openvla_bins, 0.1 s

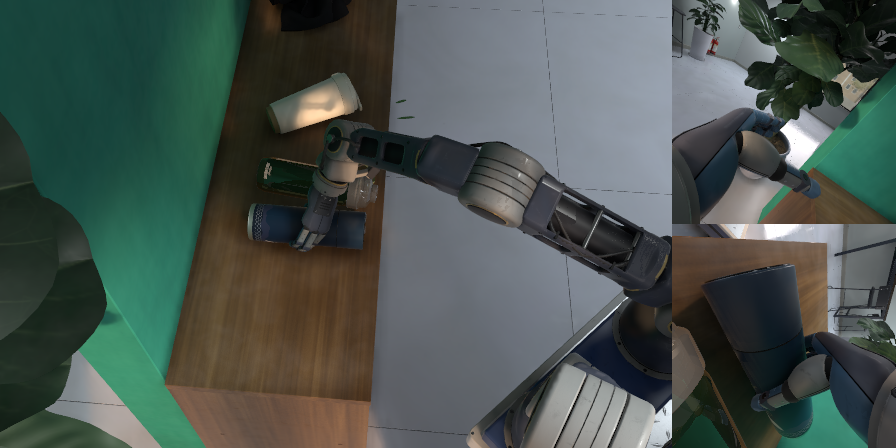R -58 5 1381, -45 25 86, -9 94 -32, 68, tips 14 -1 106, 17 81 106, 3 79 105, -11 78 102. L 11 370 931, -55 -62 56, 83 -49 27, 81, tips 13 10 103, 18 -89 104, 3 -89 105, -11 -90 102. Camera 1845, -2 -53 -85

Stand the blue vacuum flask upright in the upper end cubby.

129 123 120 127 128 129 167 128 128 128 128 128 128 128 128 128 129 129 129 128 128 128 128 128 128 255 128 128 128 128 128 128 128 128 128 128 128 128
